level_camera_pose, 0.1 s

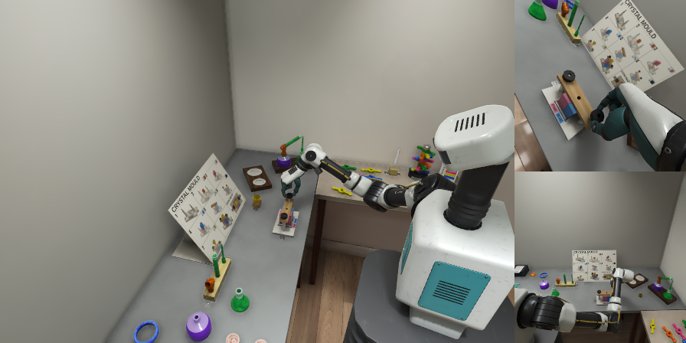R 123 847 1050, 0 100 0, -97 0 -24, 13, tips 16 28 124, 15 66 125, 7 45 63, -10 43 56, -22 42 51. Base. Camera 974, -2 56 83, 100 3 0
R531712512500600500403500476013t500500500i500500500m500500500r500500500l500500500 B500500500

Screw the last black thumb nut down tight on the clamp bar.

R531714512499600499403499475000t501513496i501487496r500499500
